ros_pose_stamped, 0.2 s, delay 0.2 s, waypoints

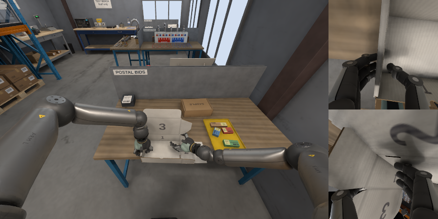R 604 -102 46, 69 53 -49, -72 57 -40, 68, tips 0 -47 144, 23 33 146, 0 38 146, -23 39 146. L 520 118 49, 6 5 -100, -2 -100 -6, 19, tips 0 17 143, 23 -19 145, 0 -19 146, -23 -20 146. Base. Camera 138 -2 746, 75 -2 -66, -3 -100 0
right_pose: {position: {x: 0.6040, y: -0.1015, z: 0.0460}, orientation: {x: -0.463, y: 0.729, z: 0.045, w: 0.502}}
right_gripper: {position: 0.0676}
right_thumb: {thumb_x: 0.0000, thumb_y: -0.0469, thumb_z: 0.1444}
right_index: {index_x: 0.0230, index_y: 0.0331, index_z: 0.1458}
right_middle: {middle_x: 0.0000, middle_y: 0.0385, middle_z: 0.1463}
right_ring: {ring_x: -0.0230, ring_y: 0.0385, ring_z: 0.1464}
left_pose: {position: {x: 0.5205, y: 0.1181, z: 0.0492}, orientation: {x: -0.999, y: 0.009, z: -0.031, w: 0.028}}
left_gripper: {position: 0.0187}
left_thumb: {thumb_x: 0.0000, thumb_y: 0.0173, thumb_z: 0.1430}
left_index: {index_x: 0.0230, index_y: -0.0185, index_z: 0.1451}
left_middle: {middle_x: 0.0000, middle_y: -0.0191, middle_z: 0.1457}
left_ring: {ring_x: -0.0230, ring_y: -0.0199, ring_z: 0.1457}
base: {forward: 0.0000, left: 0.0000, turn_left: 0.000}

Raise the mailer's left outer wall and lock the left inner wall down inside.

right_pose: {position: {x: 0.6008, y: -0.1011, z: 0.0402}, orientation: {x: -0.464, y: 0.730, z: 0.042, w: 0.501}}
right_gripper: {position: 0.0649}
right_thumb: {thumb_x: 0.0000, thumb_y: -0.0448, thumb_z: 0.1446}
right_index: {index_x: 0.0230, index_y: 0.0383, index_z: 0.1468}
right_middle: {middle_x: 0.0000, middle_y: 0.0381, middle_z: 0.1463}
right_ring: {ring_x: -0.0230, ring_y: 0.0384, ring_z: 0.1464}
left_pose: {position: {x: 0.5241, y: 0.1134, z: 0.0814}, orientation: {x: -0.999, y: 0.006, z: -0.009, w: 0.042}}
left_gripper: {position: 0.0290}
left_thumb: {thumb_x: 0.0000, thumb_y: 0.0233, thumb_z: 0.1451}
left_index: {index_x: 0.0230, index_y: -0.0245, index_z: 0.1471}
left_middle: {middle_x: 0.0000, middle_y: -0.0251, middle_z: 0.1467}
left_ring: {ring_x: -0.0230, ring_y: -0.0232, ring_z: 0.1464}
base: {forward: -0.0002, left: -0.0005, turn_left: 0.001}
